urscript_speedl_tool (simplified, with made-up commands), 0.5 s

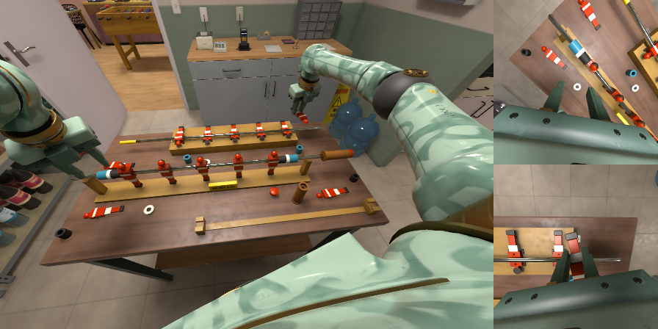R 218 397 630, -1 98 19, 94 -6 34, 22. L -375 311 248, -13 98 15, 74 0 67, 42. Base. Head -23 50. Camera 523, 0 77 64, 100 0 0

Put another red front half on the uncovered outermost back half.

right: speedl(in_tool([-0.011, -0.003, 0.066, 0.02, 0.01, 0.44]), a=5)
right: rq_move(226)
left: speedl(in_tool([0.000, 0.000, 0.000, 0.00, 0.00, 0.00]), a=5)
left: rq_move(156)
set_base([0.000, 0.000, 0.000])
set_head([0.00, 0.00])
